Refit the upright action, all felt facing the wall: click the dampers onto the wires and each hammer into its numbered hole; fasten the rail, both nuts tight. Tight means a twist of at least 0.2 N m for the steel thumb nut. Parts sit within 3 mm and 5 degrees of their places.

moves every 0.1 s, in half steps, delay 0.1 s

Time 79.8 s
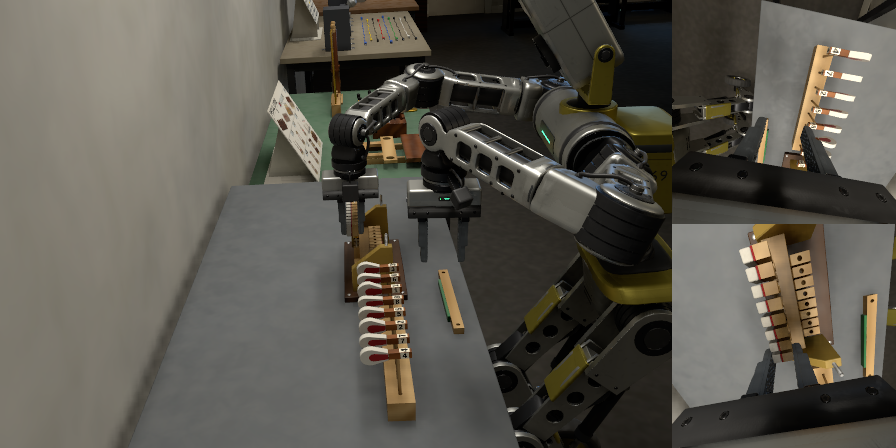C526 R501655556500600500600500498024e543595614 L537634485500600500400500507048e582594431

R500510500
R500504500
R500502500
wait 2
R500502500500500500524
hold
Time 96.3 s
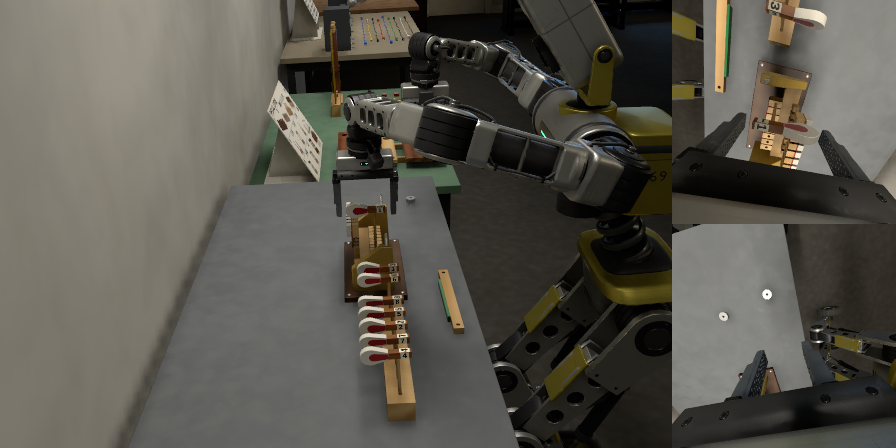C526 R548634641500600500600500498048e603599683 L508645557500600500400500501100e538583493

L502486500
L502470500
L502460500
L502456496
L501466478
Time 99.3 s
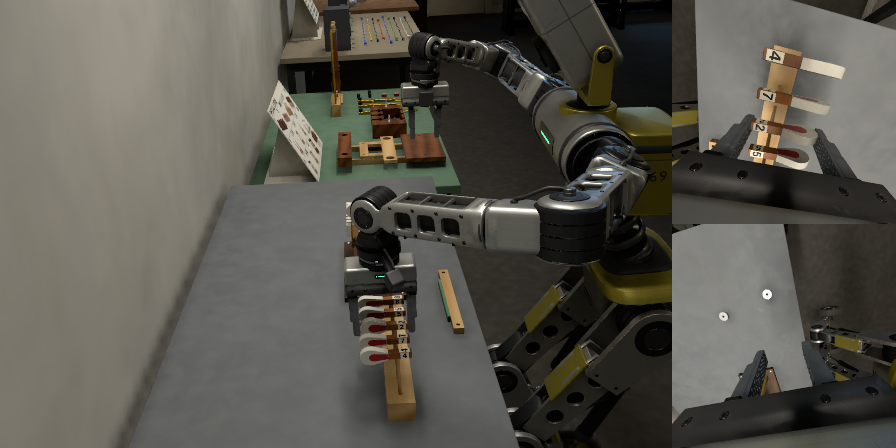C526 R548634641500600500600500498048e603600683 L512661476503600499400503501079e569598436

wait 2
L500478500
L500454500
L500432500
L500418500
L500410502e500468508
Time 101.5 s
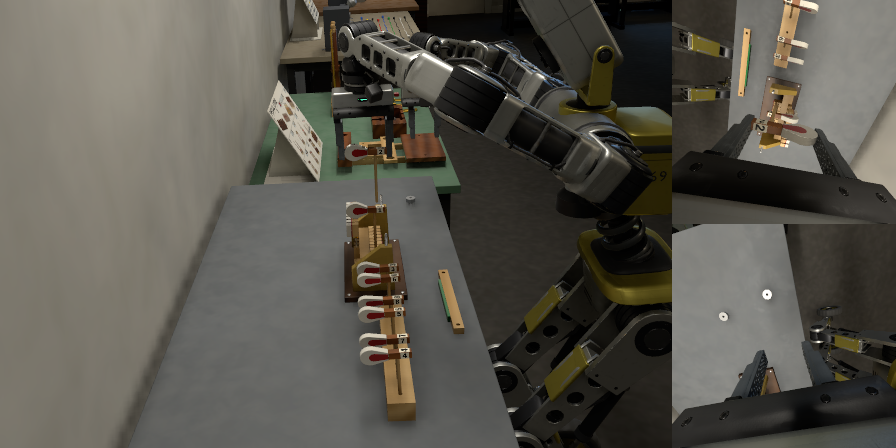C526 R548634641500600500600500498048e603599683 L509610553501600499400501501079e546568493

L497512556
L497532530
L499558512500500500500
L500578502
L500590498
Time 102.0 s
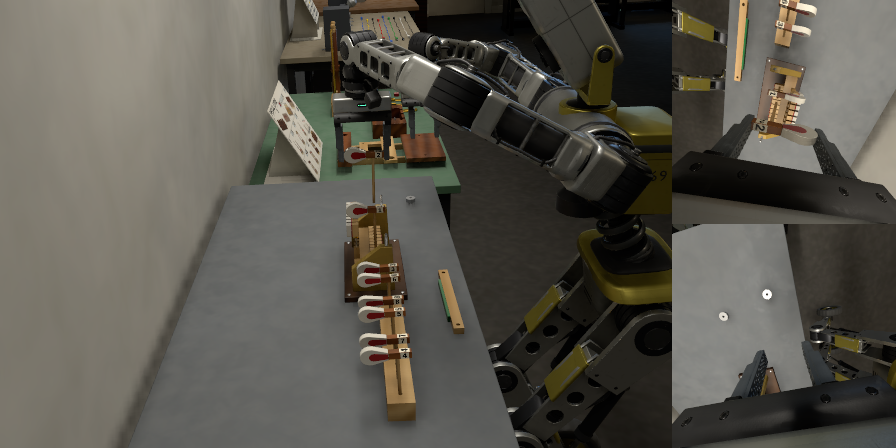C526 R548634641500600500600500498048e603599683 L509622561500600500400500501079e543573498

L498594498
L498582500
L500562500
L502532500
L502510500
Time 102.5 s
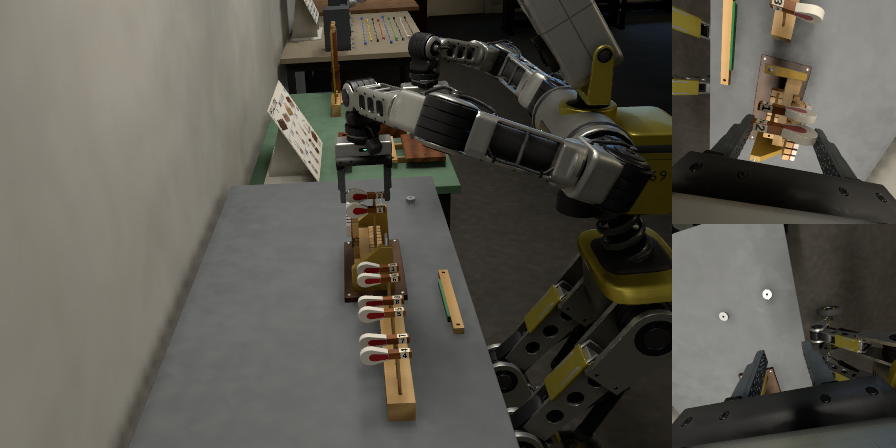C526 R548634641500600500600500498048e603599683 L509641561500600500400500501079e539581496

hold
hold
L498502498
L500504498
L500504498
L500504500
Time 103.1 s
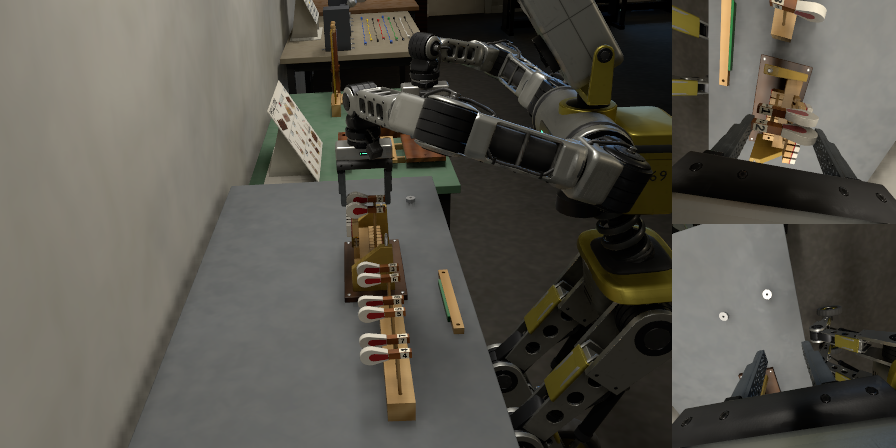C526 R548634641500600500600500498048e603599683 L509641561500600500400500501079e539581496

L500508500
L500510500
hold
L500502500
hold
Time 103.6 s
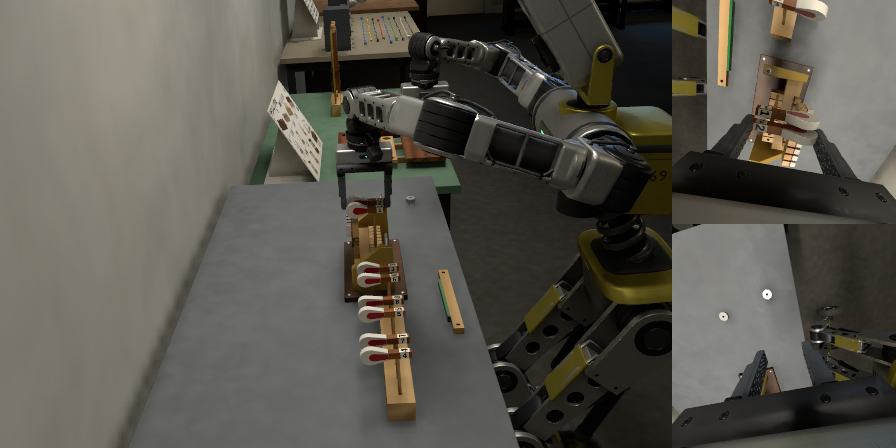C526 R548634641500600500600500498048e603599683 L508643561500600500400500501079e539581496

hold
L500508500
L500516500
L500524500
L500524500e500502502
L500520500e500502500
hold
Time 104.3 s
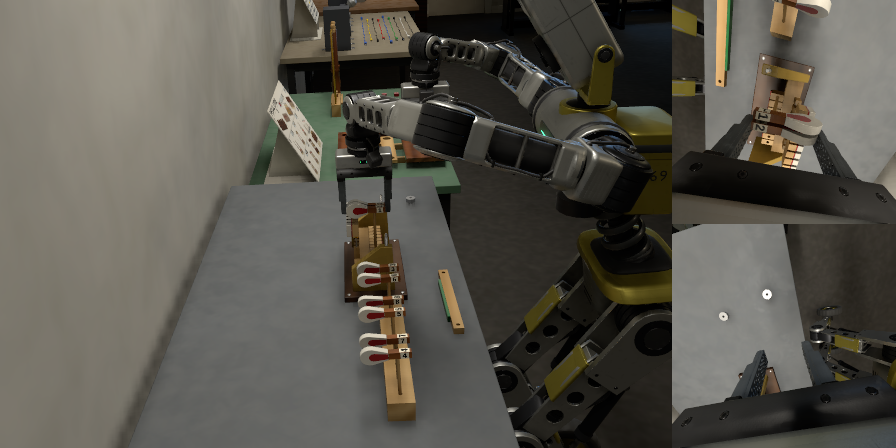C526 R549634641500600500600500498048e603599683 L508645561500600500400500501079e538582496

L502512500
L502504500
hold
hold
hold
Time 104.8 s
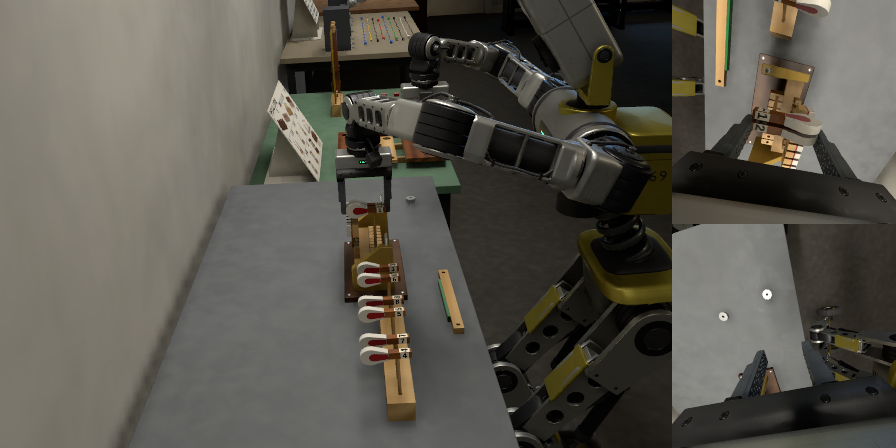C526 R548634641500600500600500498048e603599683 L508645561500600500400500501079e538582496

hold
L500500500500500500500
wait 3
L500500500500500500521
hold
hold
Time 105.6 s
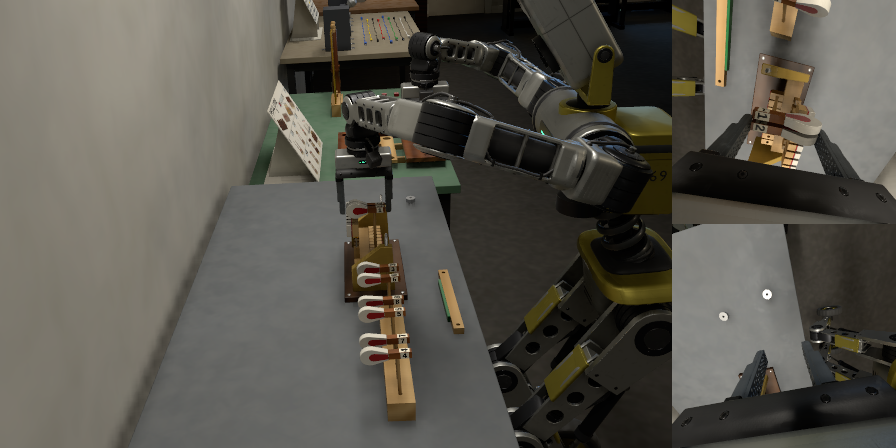C526 R548634641500600500600500498048e603599683 L508645561501600500400501501100e538582496

hold
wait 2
L502484500
L502468500
L502458498
L500456492
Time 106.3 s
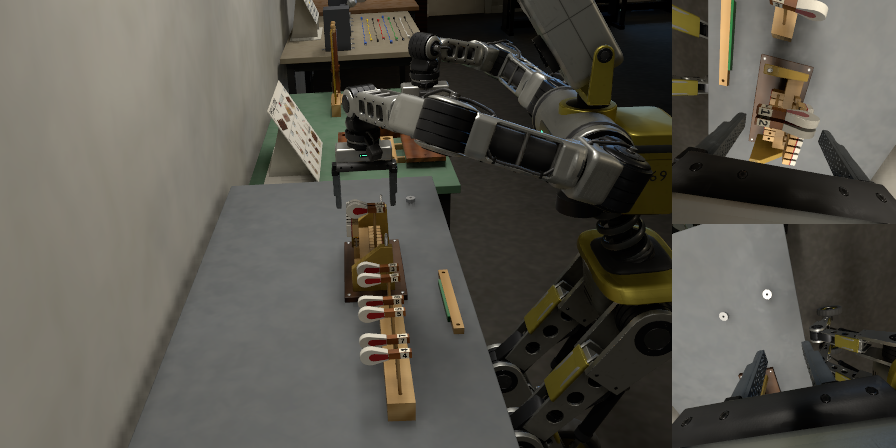C526 R548634641500600500600500498048e603599683 L509640561500600500400500501100e539580496

L503466474
L506484452
L508504420500500498500
L511520395500500496500
L513536385500500496500
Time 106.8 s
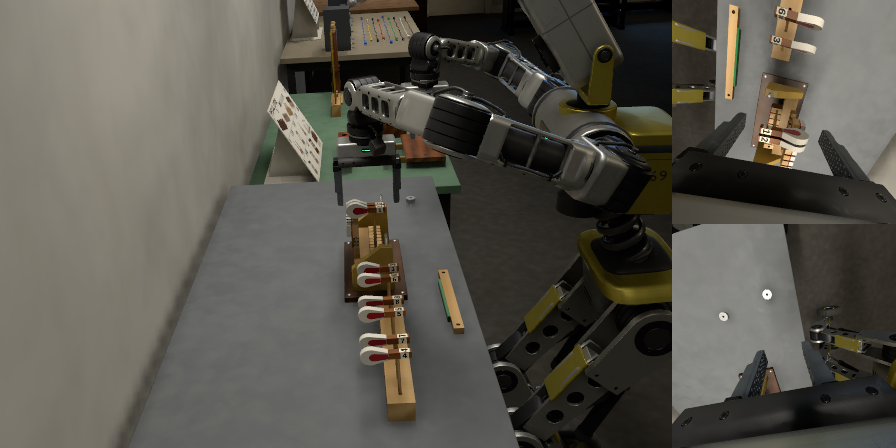C526 R548634641500600500600500498048e603599683 L510637544501600500400501501100e542579480

L513548389500500496500e528520407
L510556413
L507560442498500498500
L505564470
L501562488
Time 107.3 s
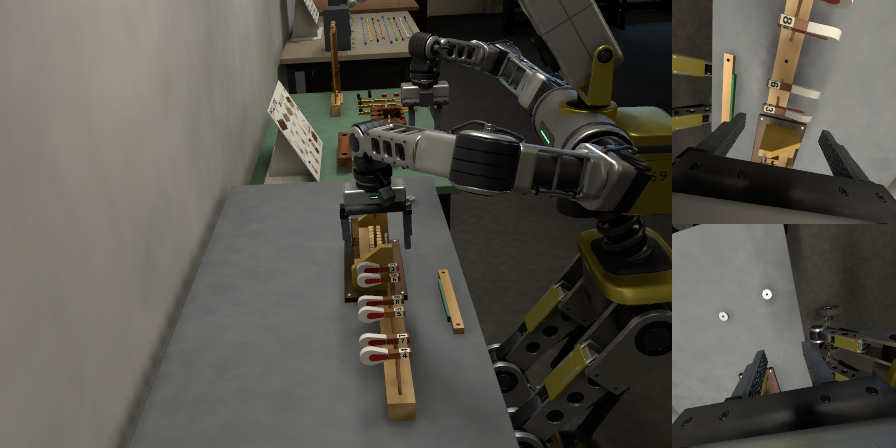C526 R548634641500600500600500498048e603599683 L513652524503600500400503501100e547586463

L500552498
L500538500
L500520502
hold
L500500500
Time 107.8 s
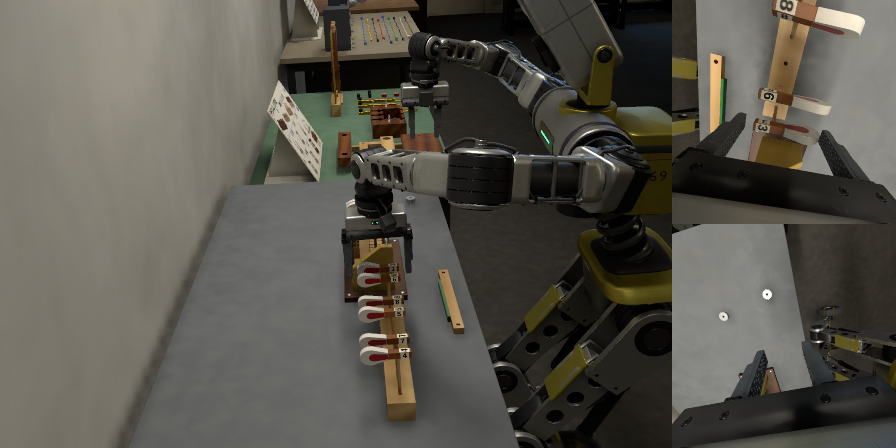C526 R548634641500600500600500498048e603599683 L513661524504600500400504501100e546590463

hold
L500500500500500500467
hold
hold
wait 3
L500480500
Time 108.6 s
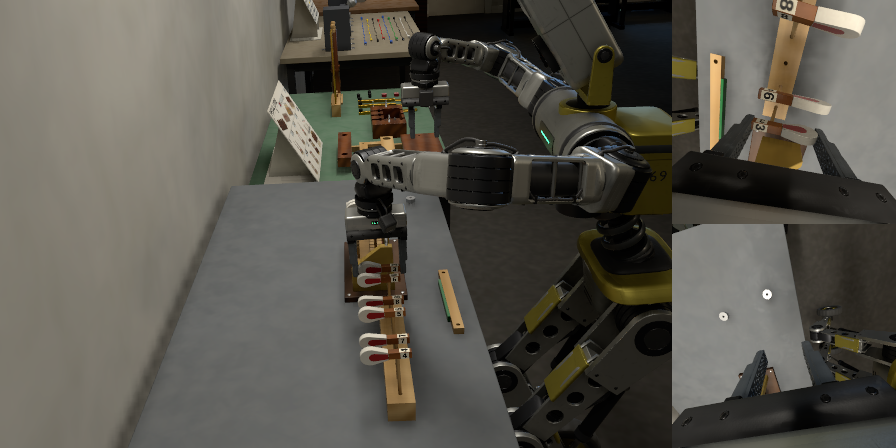C526 R548634641500600500600500498048e603599683 L513661524503600500400504501079e546590463

L500458500
L500436500
L500424500e514464499
L498412500e514460503
L498406506e512462507
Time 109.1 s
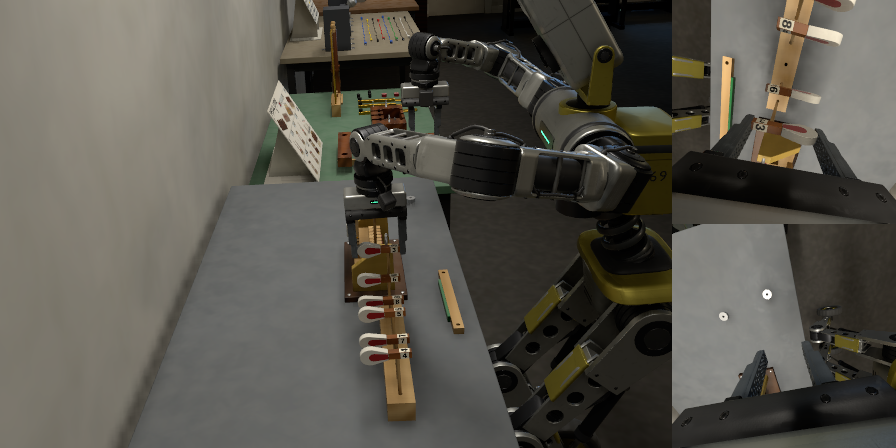C526 R548634641500600500600500498048e603599683 L513646524503600500400503501079e549582463

L499406524e503462524
L496408546500500500500e496458546
L491412574500500502500
L489418601
L487430617500500502500
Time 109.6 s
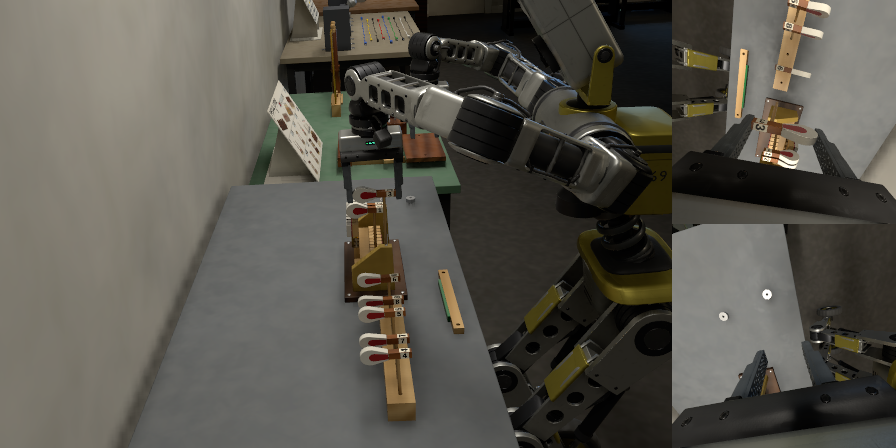C526 R548634641500600500600500498048e603599683 L511621536503600500400503501079e547571479

L490444619500500504500
L491466603
L492488580500500504500
L494514550
L497538526e495510516
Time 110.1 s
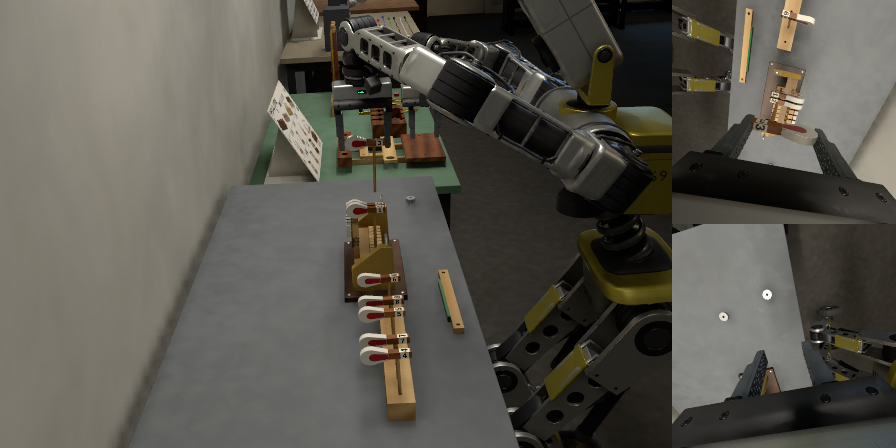C526 R548634641500600500600500498048e603599683 L509611563501600499400501501079e545569503

L496562508e492516492
L498580500
L500590498
L500588500502500500500
L500574500
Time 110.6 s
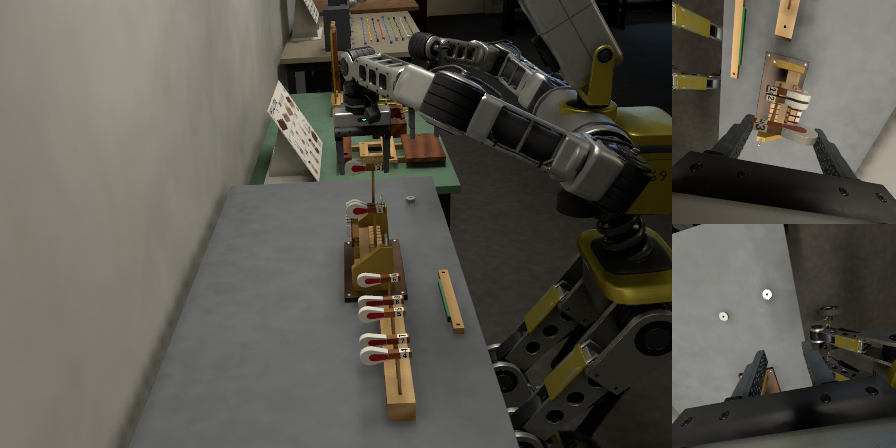C526 R548634641500600500600500498048e603599683 L509630565500600500400500501079e541577501

L500558500
L500532500
hold
hold
hold
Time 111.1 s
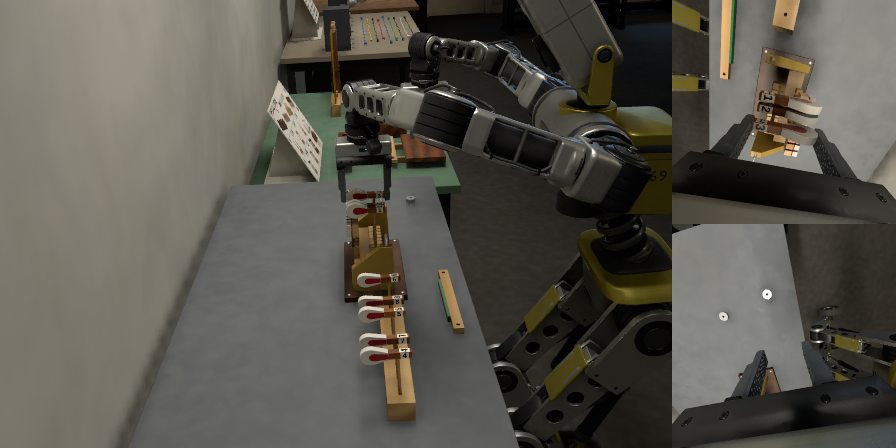C526 R548634641500600500600500498048e603599683 L509640565500600500400500501079e539580500

L500502500
L502504498
L502510498
L500512500
L500510500
hold
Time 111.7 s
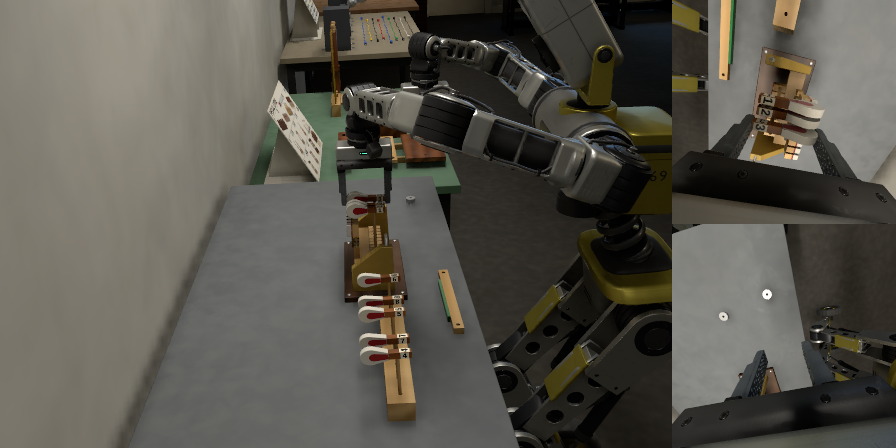C526 R548634641500600500600500498048e603599683 L509643565501600500400501501079e539581500

L500500500
hold
L500500500
L500508500
L500516500
L500522500
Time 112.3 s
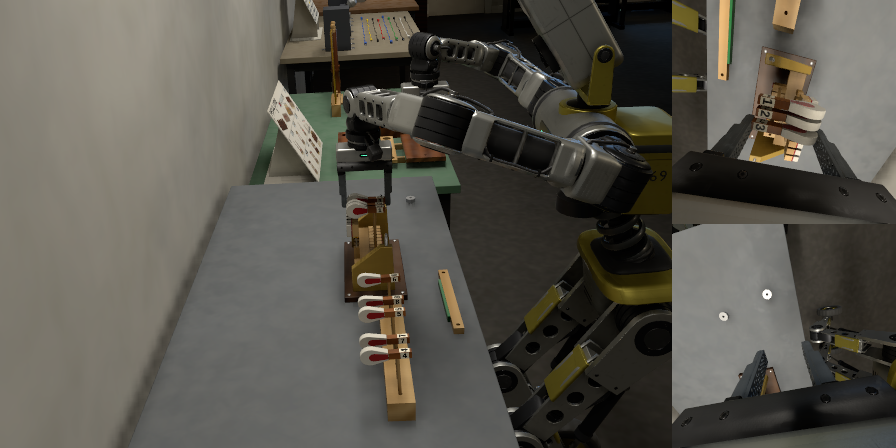C526 R548634641500600500600500498048e603599683 L509644565500600500400500501079e539582500

L500522500
L500520500
hold
L500510500
L502504500
L502502500
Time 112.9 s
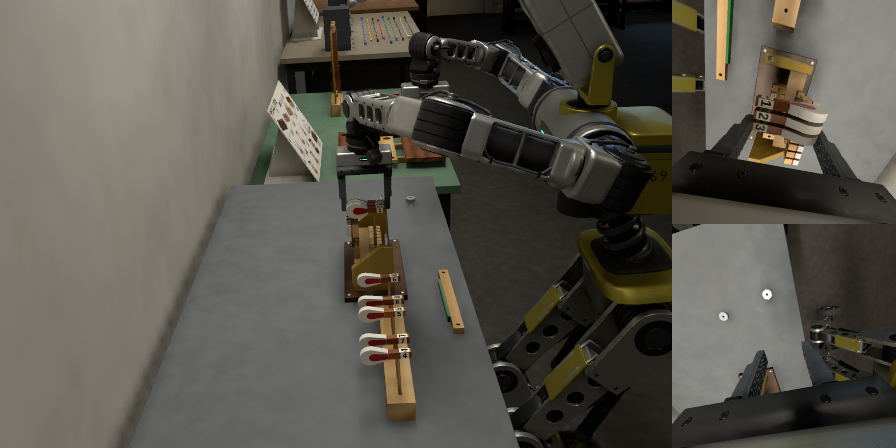C526 R549634641500600500600500498048e603599683 L509645565501600500400501501079e538582500

hold
hold
L502502500500500502521
hold
hold
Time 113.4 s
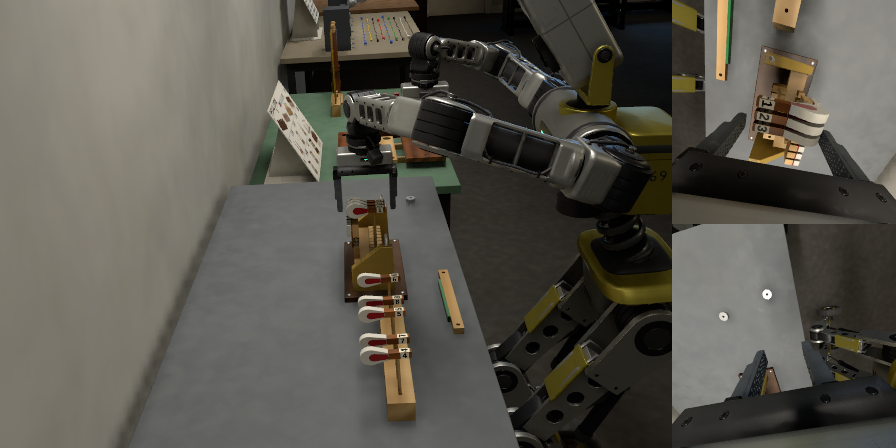C526 R548634641500600500600500498048e603599683 L509646565500600500400500501100e538582500

hold
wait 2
L500480500
L500460500
L500448500
L500450496
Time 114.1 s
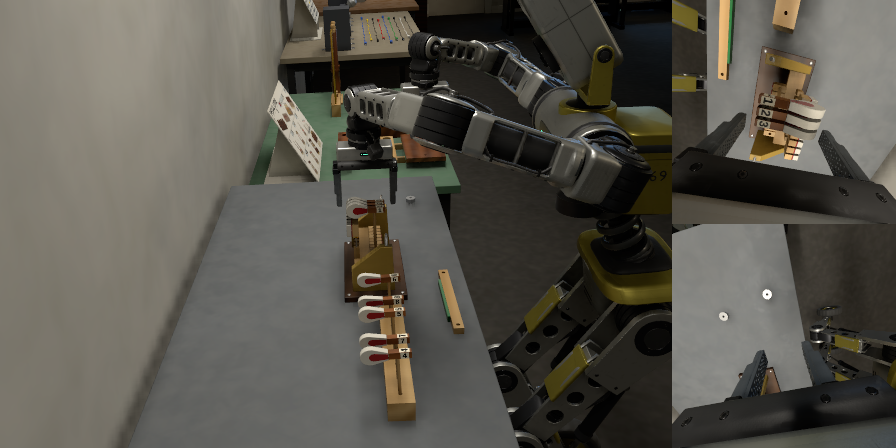C526 R548634641500600500600500498048e603599683 L509640565500600500400500501100e540579499

L501464478e509478486
L500480454498500498500e510482461
L500494422
L501502396
L502508378500500498500
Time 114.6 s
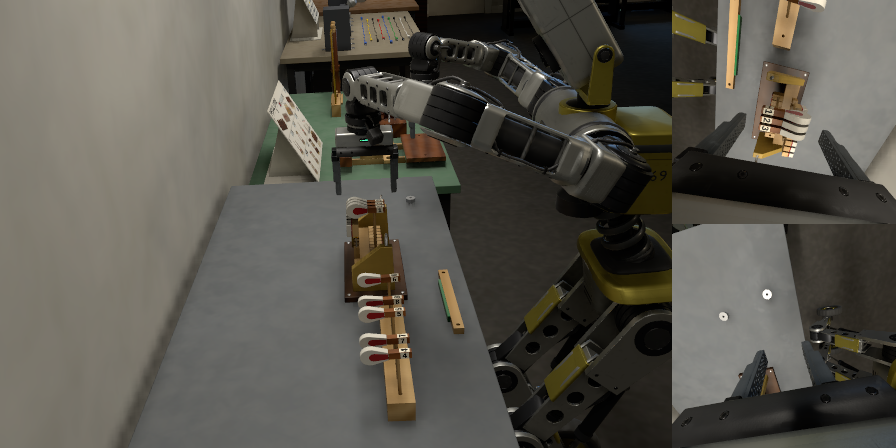C526 R548634641500600500600500498048e603599683 L509633552500600500400500501100e542576485

L502512372
L502514372500500498500e539512396
L504514372
L504516372
L504518370498500498500
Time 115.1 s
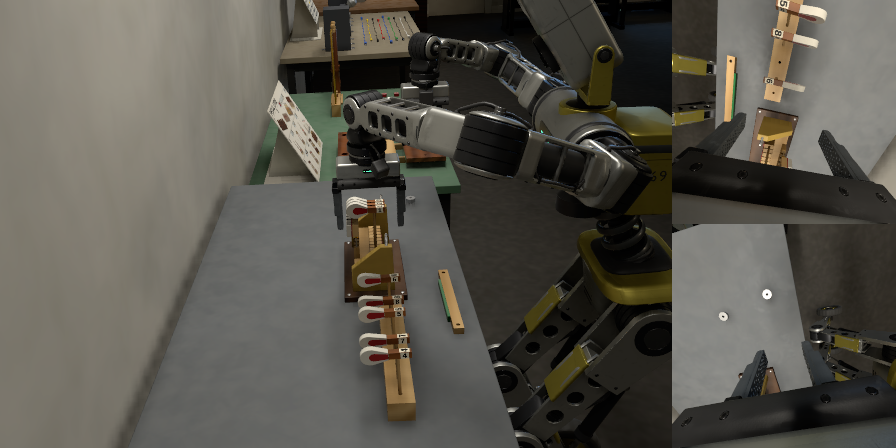C526 R548634641500600500600500498048e603599683 L510637517501600501400501501100e553581457

L502518372
L502518372500500498500e557528433
L502520372500500496500
L502520372
L502522376
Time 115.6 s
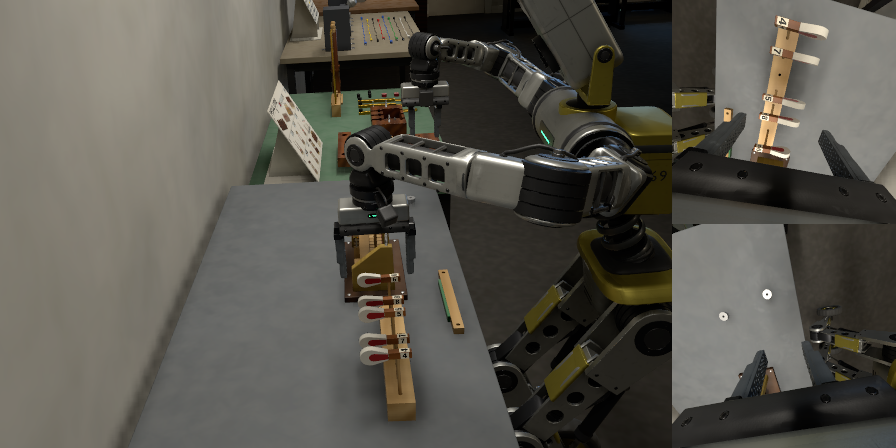C526 R548634641500600500600500498048e603599683 L511642482503600501400503502100e569590439

L503524386
L502530412498500498500
L501536440
L501544468
L499552488e502506498
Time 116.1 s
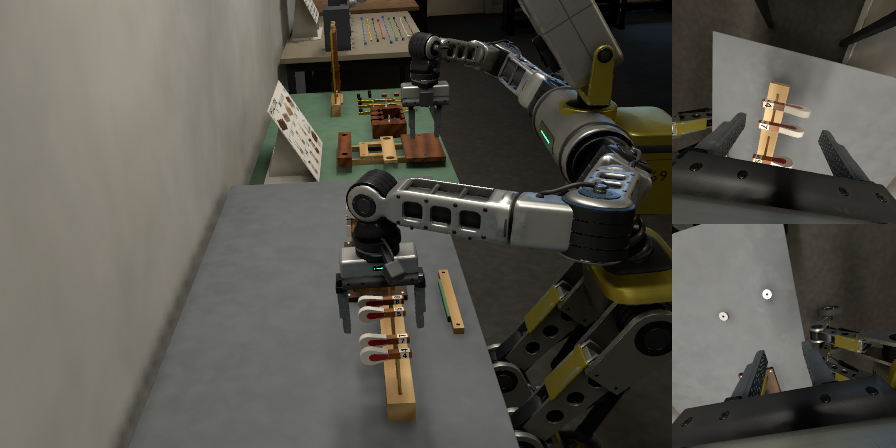C526 R548634641500600500600500498048e603599683 L511650458504600500400504501100e576597433

L500552498
L500542502
L500524500
hold
L500500500
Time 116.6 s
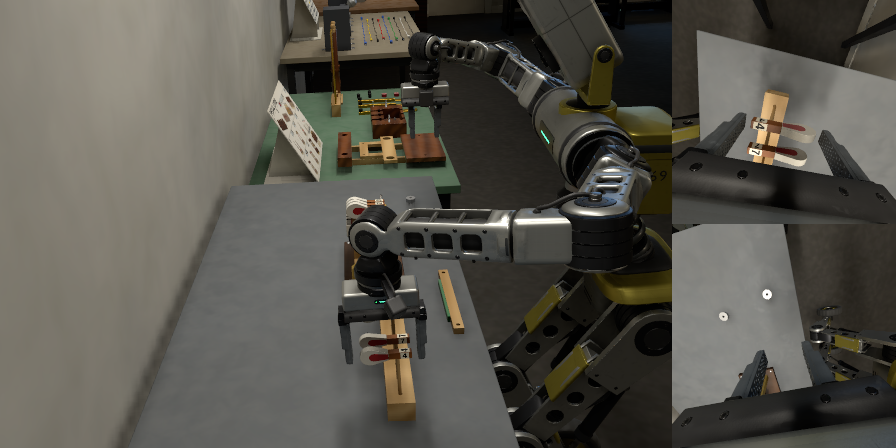C526 R548634641500600500600500498048e603599683 L511661457504600500400504501100e576598433

hold
L500500500500500500467
hold
hold
hold
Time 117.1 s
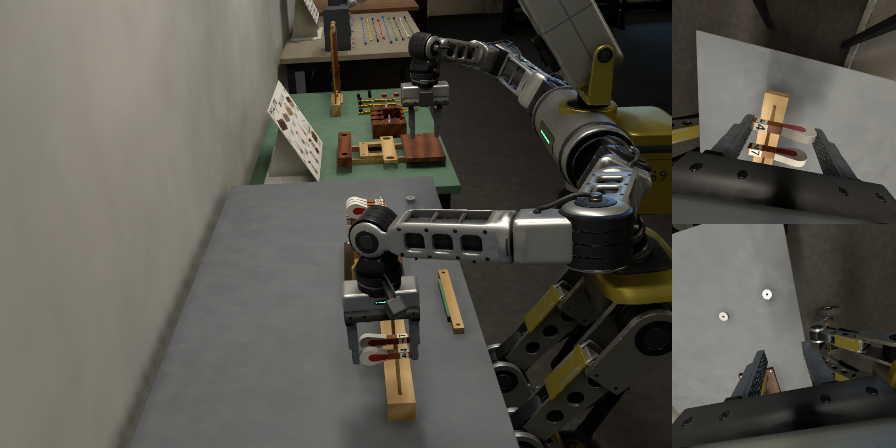C526 R548634641500600500600500498048e603599683 L511661457504600500400504501079e576598433

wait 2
L500478500
L500452500
L500424502
L500412502
L498406500
